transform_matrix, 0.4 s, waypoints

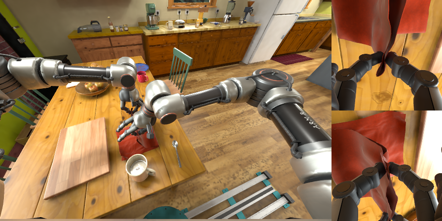R 419 127 887, -4 45 -89, -37 82 43, 0, tips 0 -9 146, 23 77 145, 0 6 148, -23 78 145. L 555 186 888, -5 14 -99, -37 92 14, 0, tips 0 6 146, 23 -78 145, 0 -10 148, -23 -78 145. Base. Head 0 45. Camera 132 -2 1317, 71 0 -71, 0 -100 0
right matrix: -0.928 -0.370 -0.038 0.419 -0.346 0.823 0.451 0.127 -0.135 0.432 -0.892 0.887; gripper: 0.000; thumb: 0.000 -0.009 0.146; index: 0.023 0.077 0.145; middle: 0.000 0.006 0.148; ring: -0.023 0.078 0.145
left matrix: -0.926 -0.374 -0.051 0.555 -0.378 0.916 0.135 0.186 -0.004 0.144 -0.990 0.888; gripper: 0.000; thumb: 0.000 0.006 0.146; index: 0.023 -0.078 0.145; middle: 0.000 -0.010 0.148; ring: -0.023 -0.078 0.145
base: 0.000 0.000 0.000
head: 0.001 0.784

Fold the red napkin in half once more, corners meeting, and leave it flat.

right matrix: -0.915 -0.404 0.009 0.396 -0.393 0.896 0.208 0.157 -0.092 0.186 -0.978 0.850; thumb: 0.000 0.019 0.128; middle: 0.000 -0.036 0.117; ring: -0.023 0.077 0.146
left matrix: -0.912 -0.410 0.025 0.530 -0.411 0.909 -0.076 0.221 0.009 -0.080 -0.997 0.850; thumb: 0.000 -0.021 0.128; index: 0.023 -0.079 0.145; middle: 0.000 0.031 0.119
